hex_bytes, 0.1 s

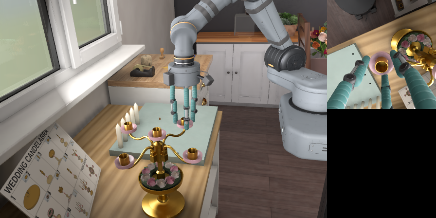R 41 478 895, -2 100 -3, 8 -3 -100, 53. Camera 746, -3 43 90, 100 7 0

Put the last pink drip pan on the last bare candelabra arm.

80480280280D8058007C7
